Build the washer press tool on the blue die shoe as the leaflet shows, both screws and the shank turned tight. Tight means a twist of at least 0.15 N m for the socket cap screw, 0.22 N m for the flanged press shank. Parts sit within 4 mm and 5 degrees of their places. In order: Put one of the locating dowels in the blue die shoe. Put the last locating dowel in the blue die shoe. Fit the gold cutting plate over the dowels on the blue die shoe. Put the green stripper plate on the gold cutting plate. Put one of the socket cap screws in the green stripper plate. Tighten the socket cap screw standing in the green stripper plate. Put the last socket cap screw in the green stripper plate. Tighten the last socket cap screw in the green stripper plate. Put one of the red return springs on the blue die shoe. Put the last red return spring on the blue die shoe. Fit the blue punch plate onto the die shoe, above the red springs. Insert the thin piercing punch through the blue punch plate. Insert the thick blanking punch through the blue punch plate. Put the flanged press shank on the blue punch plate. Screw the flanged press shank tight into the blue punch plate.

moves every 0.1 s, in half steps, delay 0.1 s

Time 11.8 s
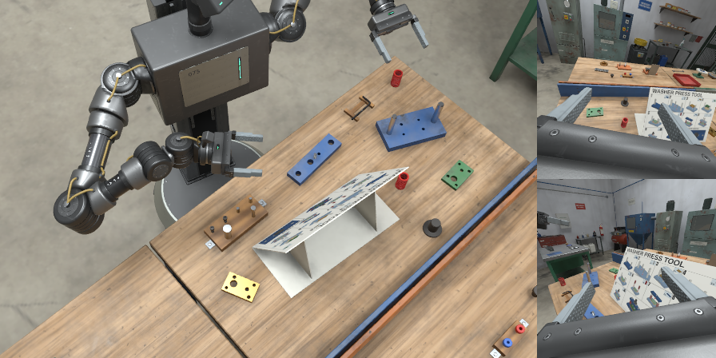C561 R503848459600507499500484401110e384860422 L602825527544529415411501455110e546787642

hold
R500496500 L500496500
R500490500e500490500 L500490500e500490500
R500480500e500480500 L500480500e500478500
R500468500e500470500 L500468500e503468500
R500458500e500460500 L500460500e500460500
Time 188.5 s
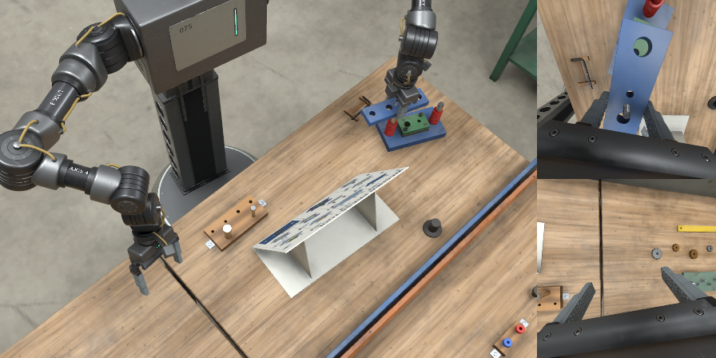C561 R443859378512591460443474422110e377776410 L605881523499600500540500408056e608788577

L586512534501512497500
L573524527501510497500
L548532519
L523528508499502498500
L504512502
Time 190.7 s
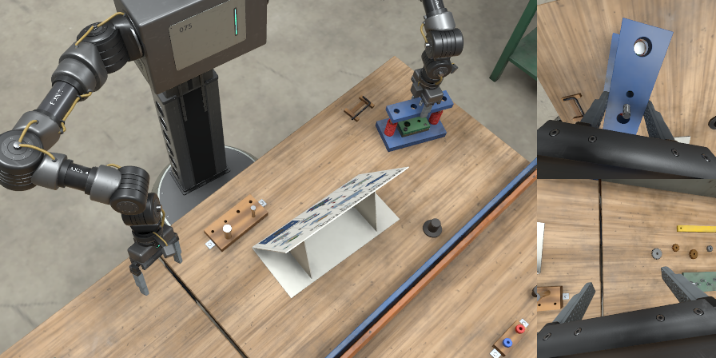C561 R443859377512591460443474422110e377775410 L625892530500600500531500405056e608792581

L496500500
L496498500
L496498500
L497498499
L497498499
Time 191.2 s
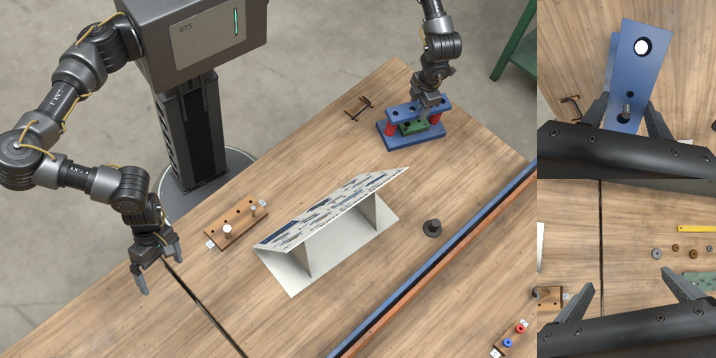C561 R443859378512591460443474422110e377775410 L624895530500600500531500405056e608794580

L497498499
L498500501
L498500501
L496498500
L496498500
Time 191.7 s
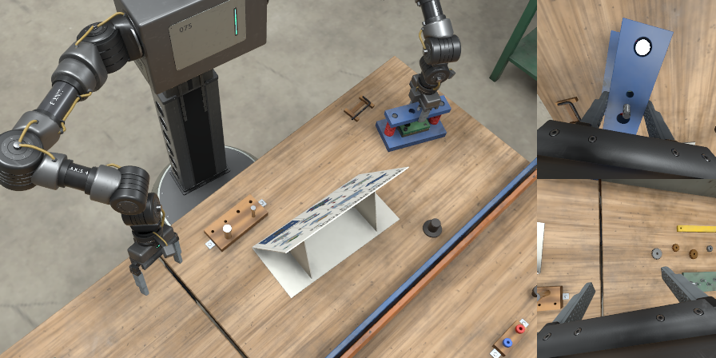C561 R443859378512591460443474422110e377775410 L625898530500600500531500405056e608795579

L497498499
L498500501
L497500499
L496500500
L496498500
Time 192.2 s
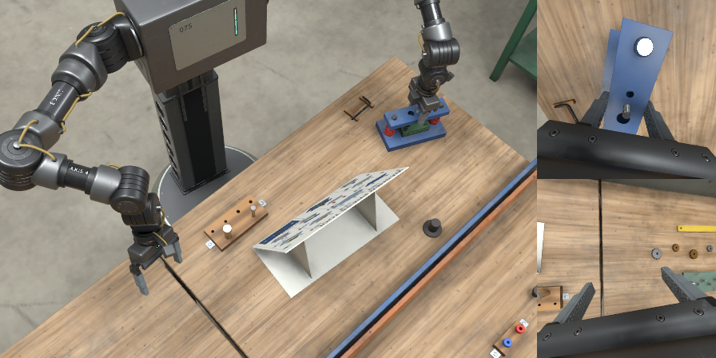C561 R443859378512591460443474422110e377775410 L625901530500600500531500405056e608796578

hold
L497492499
hold
hold
L497488499
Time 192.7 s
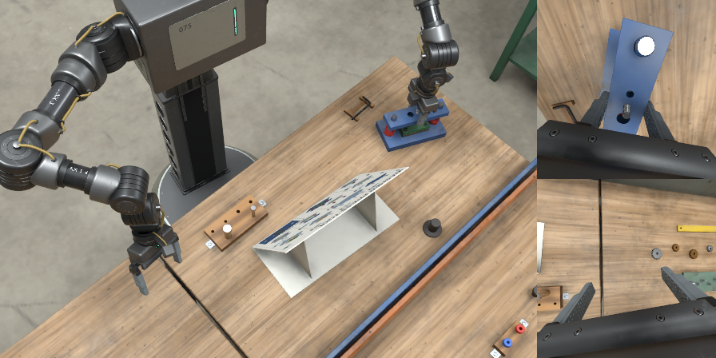C561 R442859378513591460443474422110e377775410 L624902530500600500531500405056e608797578

hold
hold
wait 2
L498498501500500500516
hold
hold
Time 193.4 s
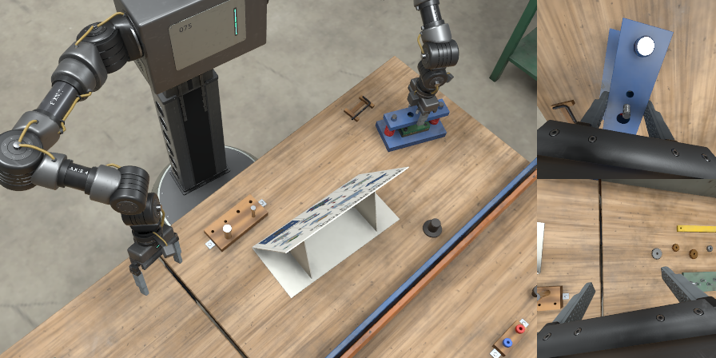C561 R442859378513591460443474422110e377775410 L624902530500600500531500405056e608797578

hold
hold
hold
L498488501
L498464501
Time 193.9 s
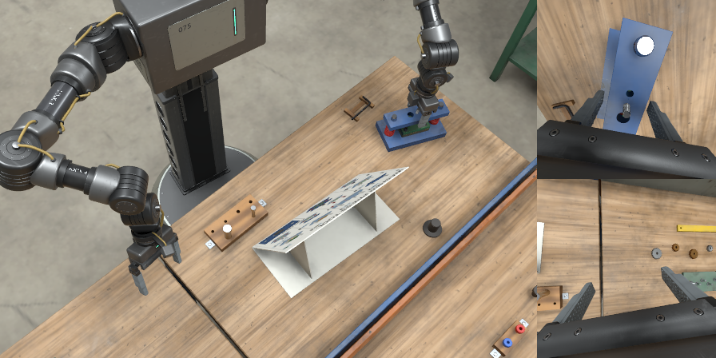C561 R442859378513591460443474422110e377775410 L624902530500600500531500405072e608797578

L484444493500504500500
L462438478501508497500
L440448463498514492462
L423464454498522488500
L417476448496528484500e503488466
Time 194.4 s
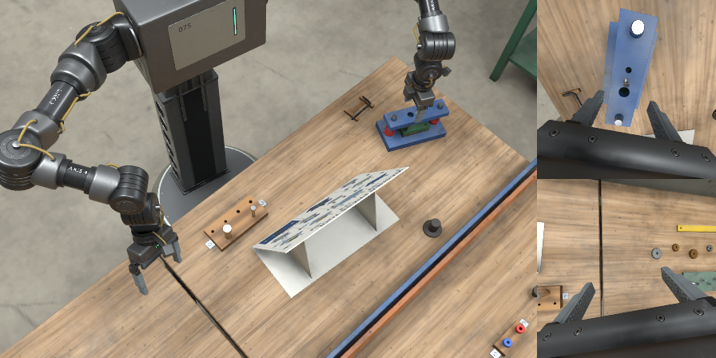C561 R442859378513591460443474422110e377775410 L617890526503600499526498403072e608792580

L419484447494532481500e505490453
L422488448491532480500e501496449
L424490451489530481500e499498443
L423490450487530482500
L420492449488530484500
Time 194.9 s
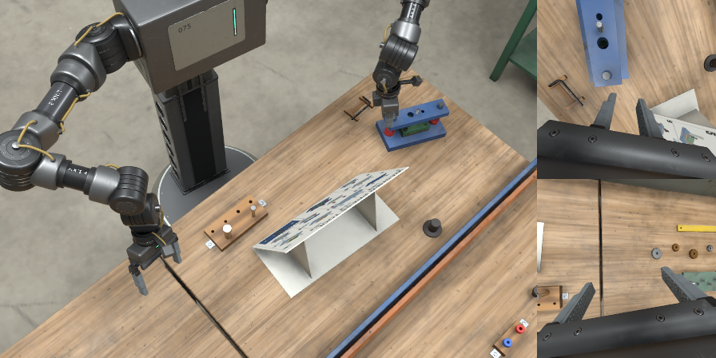C561 R442859377513591460443474422110e377776410 L596885513519598489498490401034e609790568

L419494447488530486500
L414494443486532487500
L412494442487534489500
L404496442489536493500e467504385
L401498439494536497500e456486375
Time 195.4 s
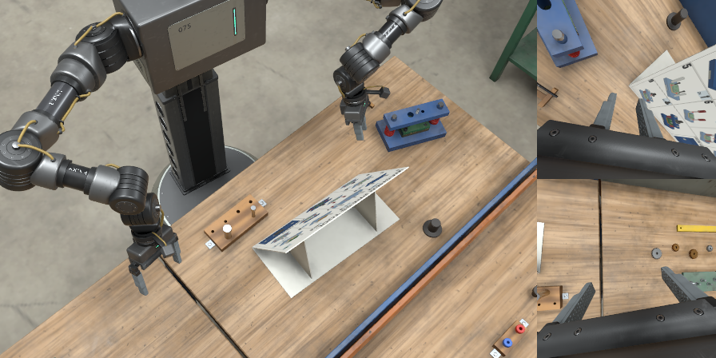C561 R442859377513591460443474422110e377775410 L574883498526592471468480407034e605793544

L402498441497536499500e448482385
L400500442502536499500
L399504445505536501500
L401504444510536501500
L406506448512534500500
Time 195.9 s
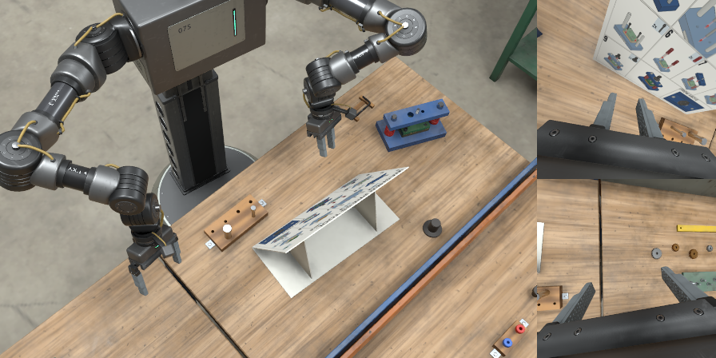C561 R442859377513591460443474422110e377776410 L548884483516592463439480423034e591791514

L406508448512534498500
L408510449514532497500e423500426
L407510447515532494500e416498426
L409512446512532493500e414504434
L409518446509532492500e411510441
